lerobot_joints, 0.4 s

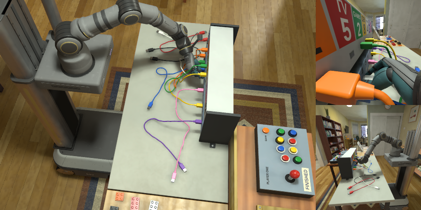R joints -17 62 11 80 97 -66 17, 593 67 90, 73 -14 -67, -18 -98 1, 0, tips 4 35 101, 13 54 106, 6 38 52. Torso joints 583. Base. Camera 491 -824 1262, -6 51 -86, 99 12 0
{"j1.pos": -17.2, "j2.pos": 62.3, "j3.pos": 11.3, "j4.pos": 79.8, "j5.pos": 97.1, "j6.pos": -66.3, "j7.pos": 16.6, "grip.pos": 0, "thumb_x.pos": 3.6, "thumb_y.pos": 35.2, "thumb_z.pos": 101.0, "index_x.pos": 12.5, "index_y.pos": 54.1, "index_z.pos": 105.7, "middle_x.pos": 5.6, "middle_y.pos": 37.9, "middle_z.pos": 52.4, "t1.pos": 583.3, "forward.pos": 0.0, "left.pos": 0.0, "turn_left.pos": 0.0}

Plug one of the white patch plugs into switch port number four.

{"j1.pos": -16.9, "j2.pos": 59.4, "j3.pos": 10.4, "j4.pos": 86.5, "j5.pos": 93.9, "j6.pos": -63.5, "j7.pos": 20.5, "grip.pos": 4, "thumb_x.pos": 12.2, "thumb_y.pos": 22.6, "thumb_z.pos": 104.4, "index_x.pos": 13.0, "index_y.pos": 55.3, "index_z.pos": 105.7, "middle_x.pos": 5.6, "middle_y.pos": 37.8, "middle_z.pos": 58.6, "t1.pos": 583.2, "forward.pos": 0.2, "left.pos": 0.1, "turn_left.pos": 0.0}
